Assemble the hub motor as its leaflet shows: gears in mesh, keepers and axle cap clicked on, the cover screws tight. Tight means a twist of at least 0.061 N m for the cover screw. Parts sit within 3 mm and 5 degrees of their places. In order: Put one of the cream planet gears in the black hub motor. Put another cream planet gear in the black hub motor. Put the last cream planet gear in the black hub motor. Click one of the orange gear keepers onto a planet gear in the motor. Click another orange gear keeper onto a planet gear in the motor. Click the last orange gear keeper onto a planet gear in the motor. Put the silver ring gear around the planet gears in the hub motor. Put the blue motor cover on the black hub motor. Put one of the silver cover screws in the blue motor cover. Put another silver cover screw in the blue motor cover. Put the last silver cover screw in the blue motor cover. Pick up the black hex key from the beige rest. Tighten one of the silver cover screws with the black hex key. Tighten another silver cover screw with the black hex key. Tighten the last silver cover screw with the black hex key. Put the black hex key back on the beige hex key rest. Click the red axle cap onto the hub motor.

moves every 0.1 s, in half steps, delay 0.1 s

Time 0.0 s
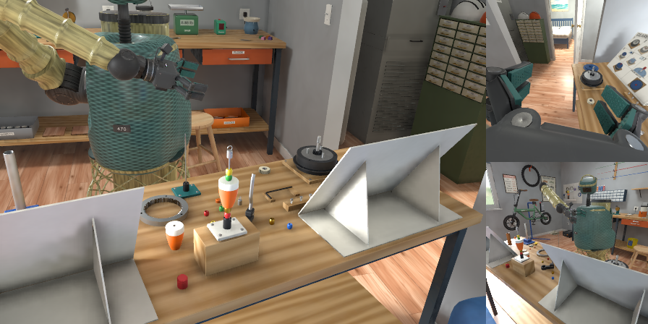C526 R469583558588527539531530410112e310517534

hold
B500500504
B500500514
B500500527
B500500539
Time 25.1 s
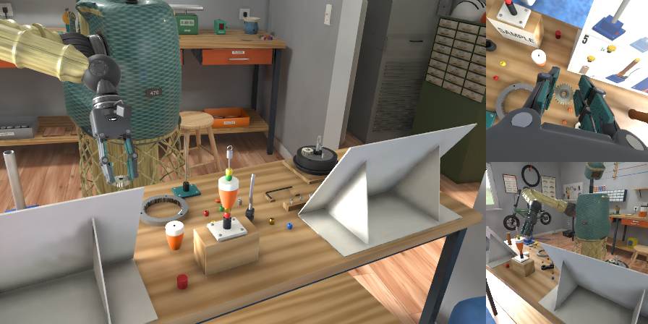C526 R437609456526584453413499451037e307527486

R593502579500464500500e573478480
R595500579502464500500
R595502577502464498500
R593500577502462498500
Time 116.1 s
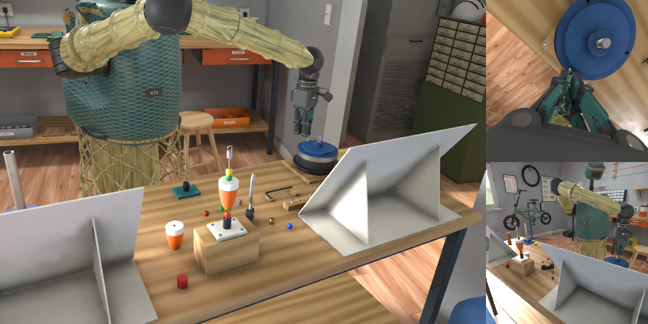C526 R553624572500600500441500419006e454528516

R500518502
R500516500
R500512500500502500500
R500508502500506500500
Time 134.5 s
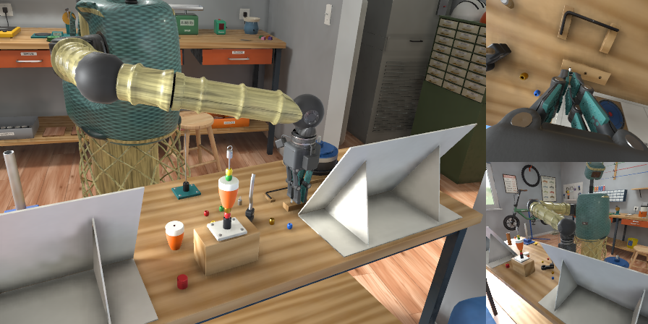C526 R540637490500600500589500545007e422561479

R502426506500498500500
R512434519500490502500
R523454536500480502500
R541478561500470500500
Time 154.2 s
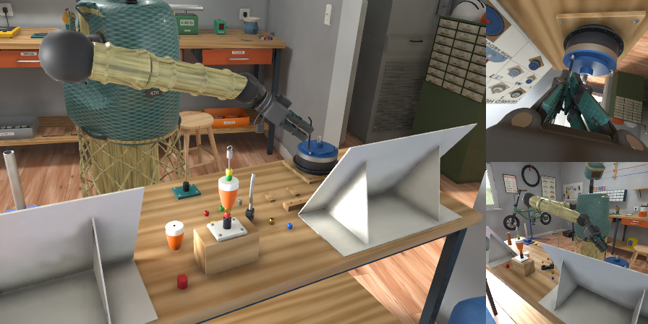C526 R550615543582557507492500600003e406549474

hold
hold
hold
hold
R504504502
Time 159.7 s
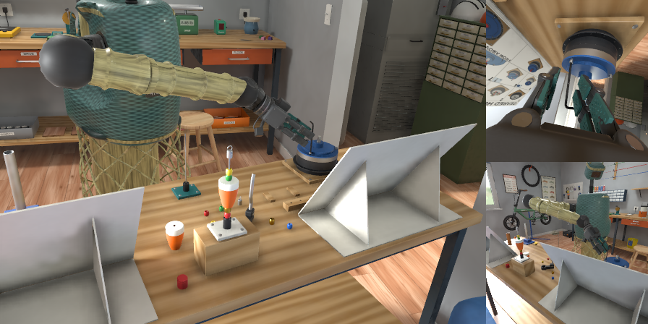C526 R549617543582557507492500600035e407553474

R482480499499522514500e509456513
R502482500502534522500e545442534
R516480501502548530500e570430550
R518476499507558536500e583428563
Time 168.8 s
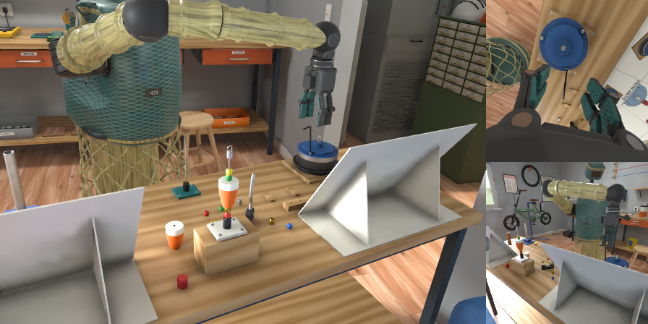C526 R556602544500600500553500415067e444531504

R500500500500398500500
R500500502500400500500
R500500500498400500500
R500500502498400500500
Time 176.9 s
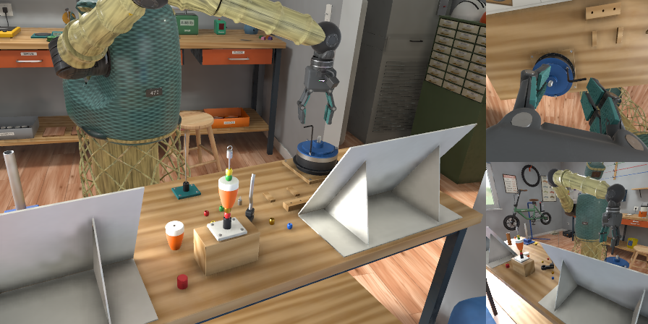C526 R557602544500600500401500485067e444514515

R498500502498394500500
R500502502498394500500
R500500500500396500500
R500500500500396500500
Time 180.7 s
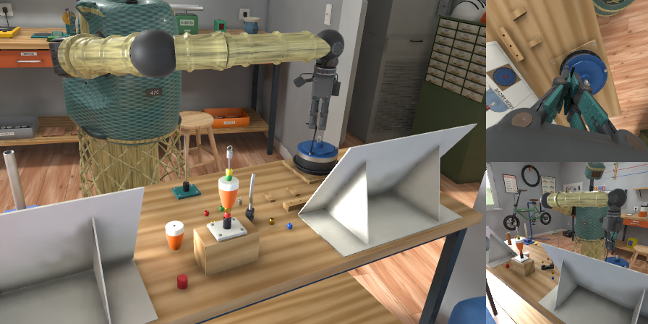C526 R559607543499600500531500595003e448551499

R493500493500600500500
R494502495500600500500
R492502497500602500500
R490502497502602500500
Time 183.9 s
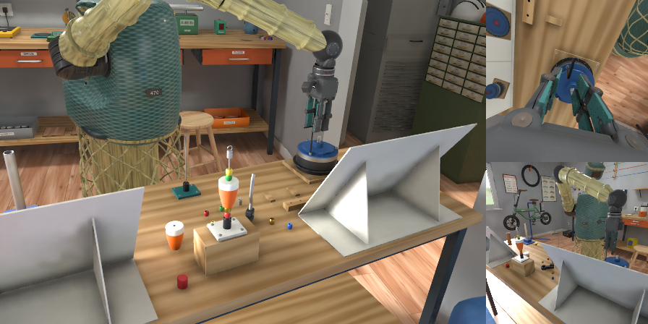C526 R559608545500600500455500589031e448508525

hold
hold
R490486495500454500536
R483474489498408500500
R487474491500396500500
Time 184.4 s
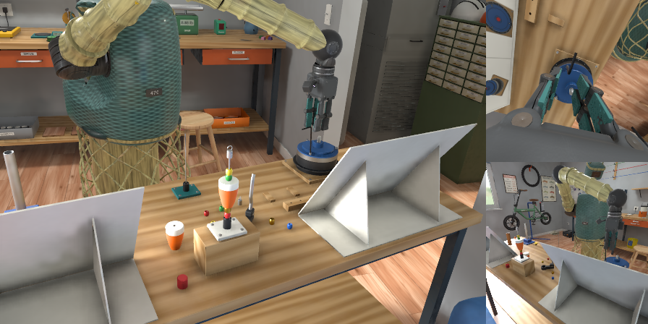C526 R558607545500600500443500582034e447508523

R496484498500396500500
R500492502500394500500
R500498502500394500500
R500500500500394500500
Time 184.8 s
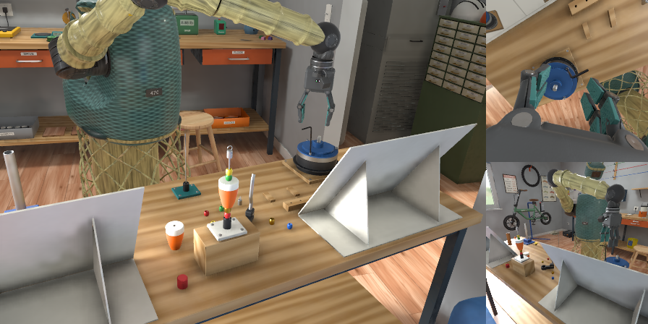C526 R557602544500600500401500515067e444515514

R500500500498396500500
R500500500498396500500
R500500502500394500500
R500500500500394500500
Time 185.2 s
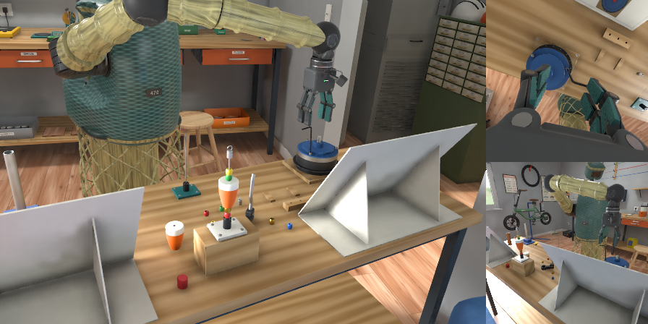C526 R557602544500600500421500439067e444523508

R500502500498394500500
R500502502498396500500
R500500502500396500500
R500500500500396502500
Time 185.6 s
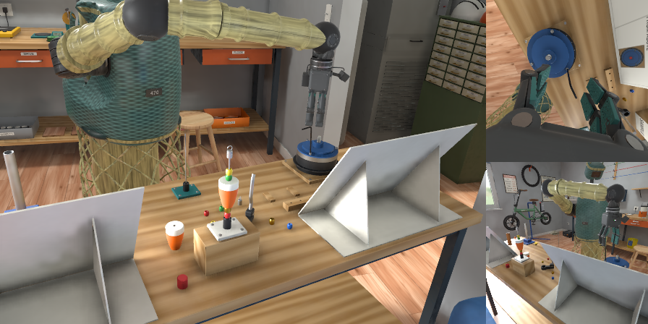C526 R557603544500600500490500400067e444531504

R500500498498398500500
R500500502500400500500
R498500502500400500500
R500500500500400500500
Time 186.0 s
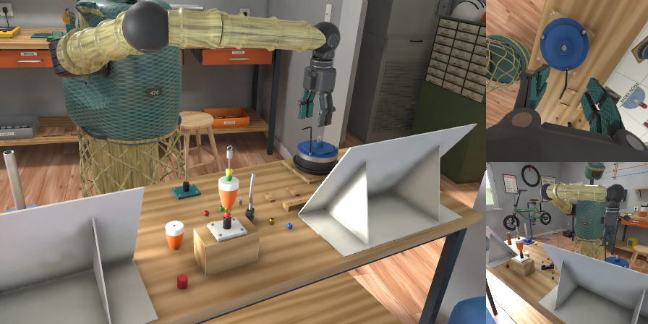C526 R557602544500600500564500423067e444538501

R500500500498400500500
R500500502498400500500
R500500502498400500500
R500500500500400500500
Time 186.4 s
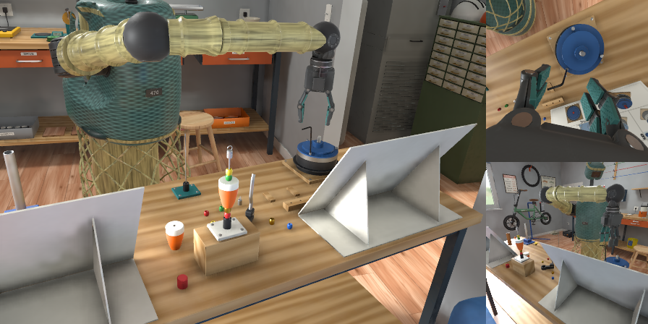C526 R556603544500600500599500490067e445543499

R500500500500400500500
R500500500498400500500
R500500500498400500500
R500504500498400502500
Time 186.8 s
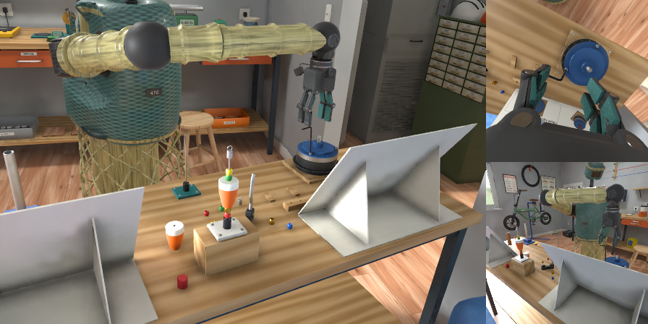C526 R557602544501600500578500562067e445547498

R500512500500400500500
R500520502500416500500
R500522500498456500500
R500518500500488500460
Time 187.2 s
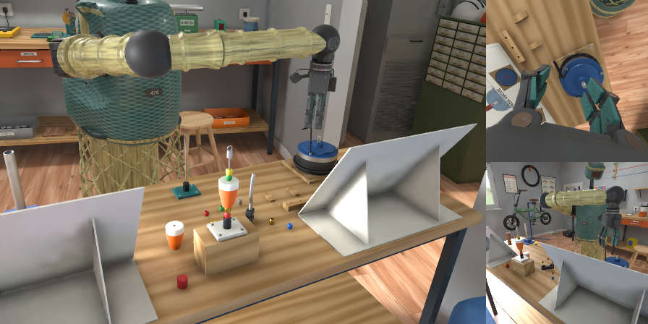C526 R557605544500600500518500598067e446552497

R500510500500498500460
R500504500500500500460
R500500502500502500460
R500498502500502500471
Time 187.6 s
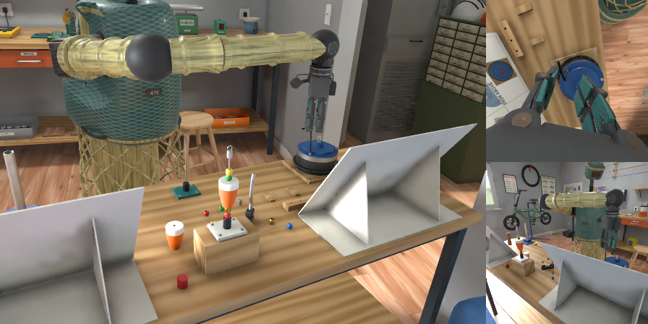C526 R557608543500600500511500599028e446553497

hold
hold
hold
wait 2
R510500499
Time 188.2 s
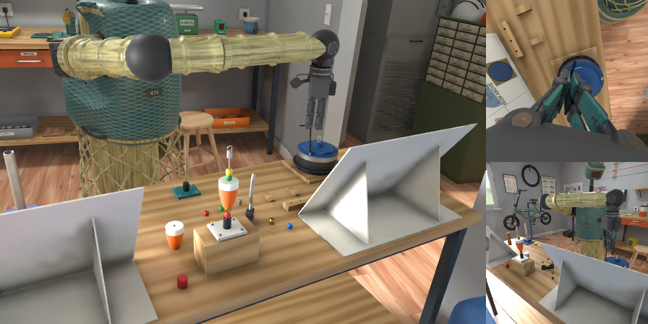C526 R557608544500600500512500599003e446553497

R520500498500504500500
R516500499500524500500
R506500496500548498500
R497500492500572498500e494496495
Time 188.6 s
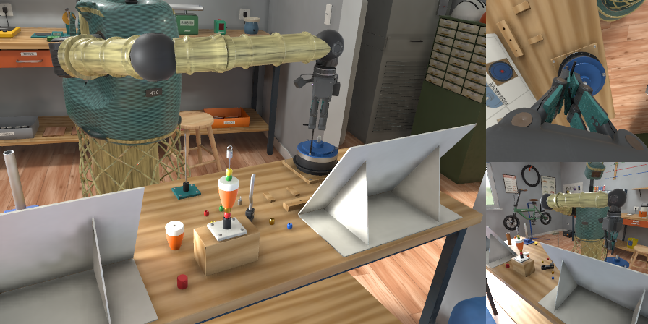C526 R559608543499600500520500598003e448553499

R495500490500592498500
R495502492500600500500
R494502495500600500500
R492502497500600500500
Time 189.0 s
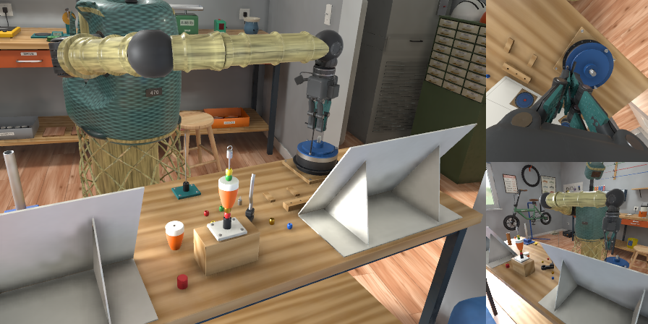C526 R559608541500600500576500566003e447551498

R490502497500600500500
R490502499500600500500
R490502501500600500500
R490502501500602500500
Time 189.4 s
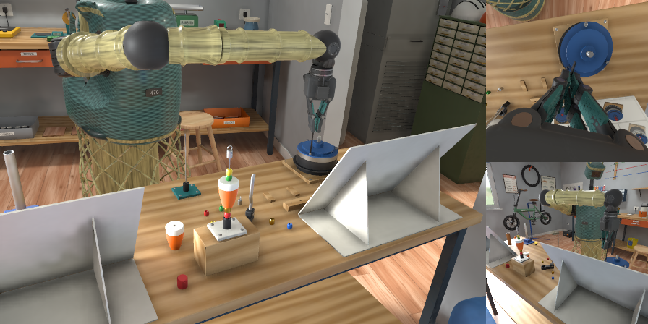C526 R557608541500600500600500504003e445546498

R490502503502602500500
R492502505502600500500
R493502507500600502500
R495502508500600502500e501478510
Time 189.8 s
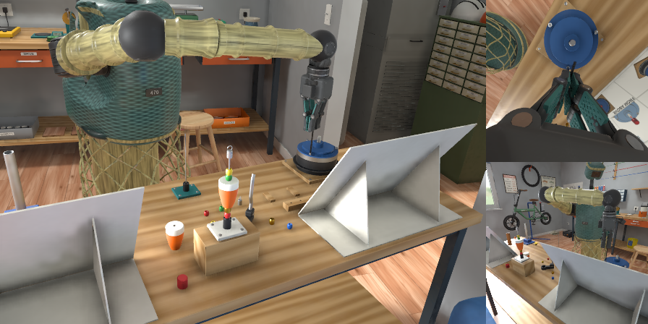C526 R555608542501600501567500426003e443541498

R497502510500600502500e499478510
R497502508500602502500
R499502510500602502500
R501502510500600500500
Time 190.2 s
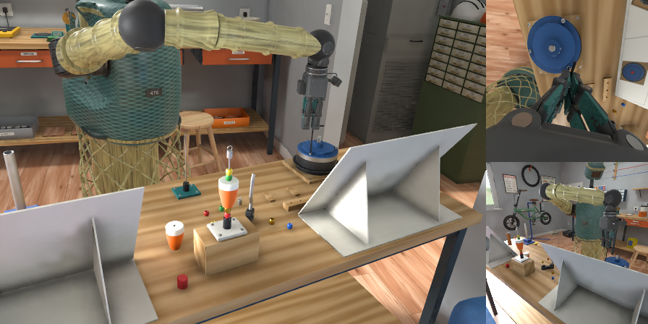C526 R554608544500600500496500400003e443535500

R503502510500600500500
R505502510502602502500
R507502507502600502500
R509502507500600500500
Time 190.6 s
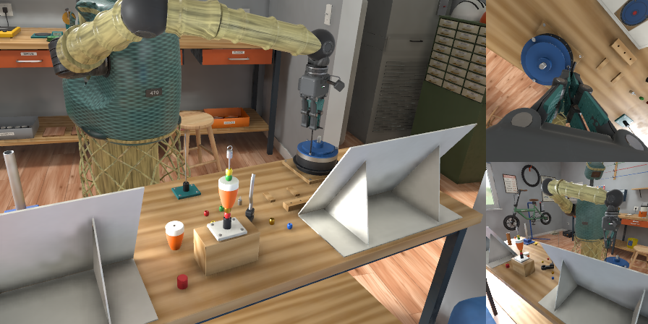C526 R554608545501600500434500425003e444528505

R508502505500602500500
R508502503500602500500
R510502501500600500500
R510504499500600500500
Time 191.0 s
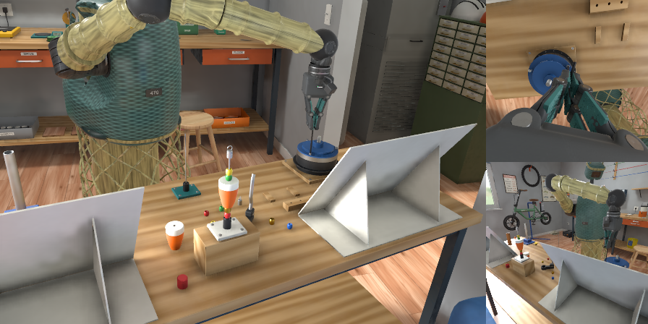C526 R556608546500600500400500502003e445520511

R510504497500600500500
R508504495500600500500
R507504493498594500500
R504504496498558500500
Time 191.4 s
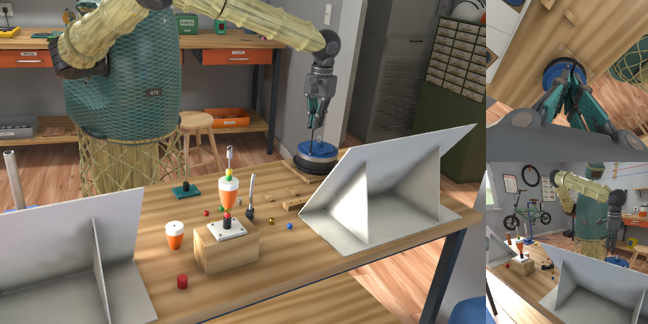C526 R558608546500600501430500571003e447514518

R502504498500520500525
hold
R500502500
R500498502
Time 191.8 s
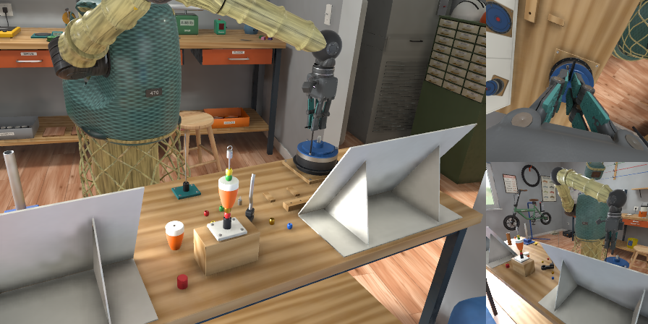C526 R559608545500600500451500587019e448511521

hold
hold
hold
hold
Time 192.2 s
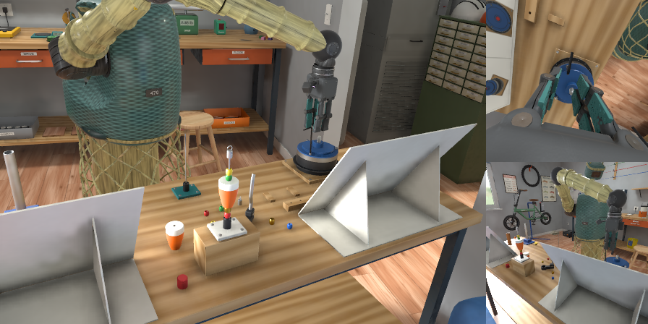C526 R559608545500600500451500587031e448511521

R492486495500454500536
R483472489498410500500
R485474489500396500500
R494484498500394502500
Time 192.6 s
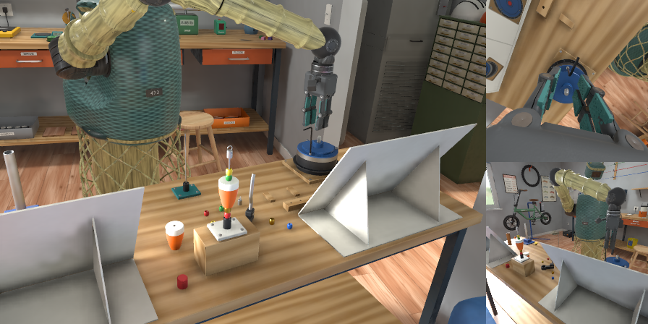C526 R557605544501600500425501566043e445513517

R502492500498394502500
R502498502498394500500
R500500500500396500500
R498500498500396500500
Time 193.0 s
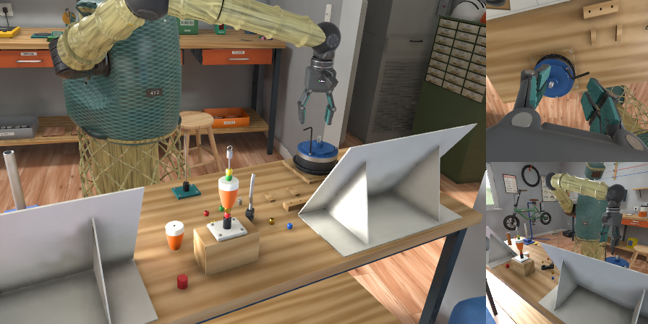C526 R557603544500600500400500500067e444520510

R500502500500394500500
R500502502500394500500
R500500502498396500500
R500500500498396500500
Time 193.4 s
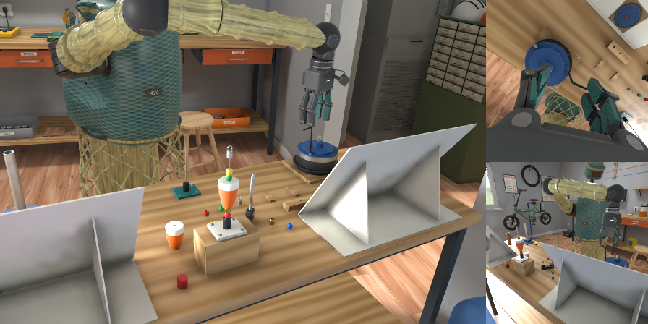C526 R556603544500600500439500421067e444529505

R500500500500396500500
R500500500500398500500
R500500500498400500500
R500500502498400500500
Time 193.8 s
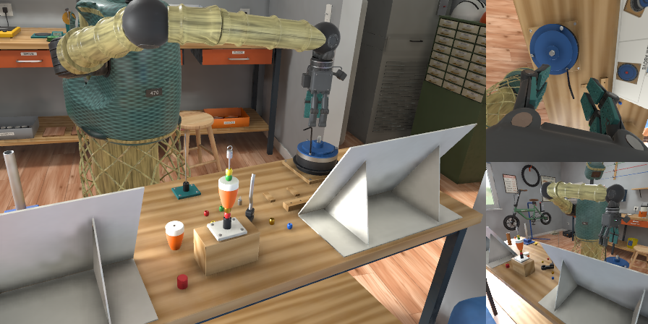C526 R556603543500600500514500401067e444535502

R500500502500400502500
R500500500500400502500
R500500500500400500500
R500500502500400500500
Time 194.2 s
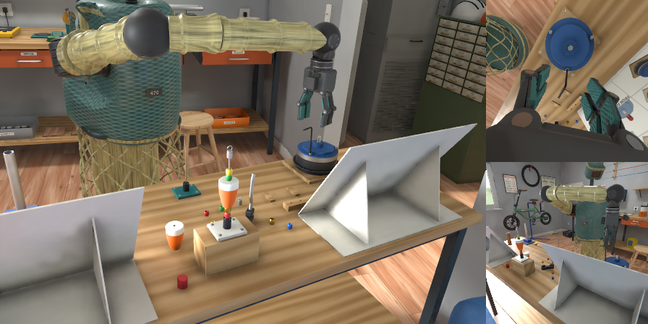C526 R557603543500600500573500432067e445541500

R500500502498400500500
R500500500498400500500
R500502500500400500500
R500500500500400500500
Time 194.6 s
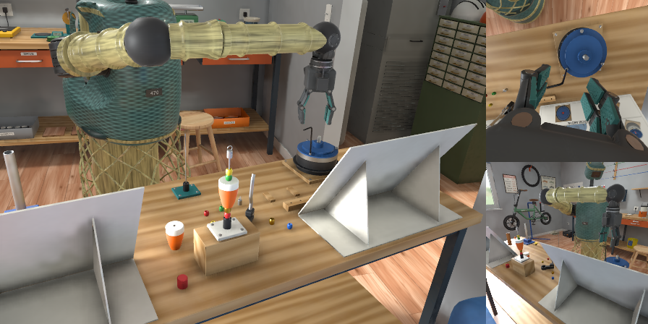C526 R557603544500600500600500502067e445545499

R500500500498400500500e504524496
R500500502498400500500
R500504502500400500500
R498512500500400500500
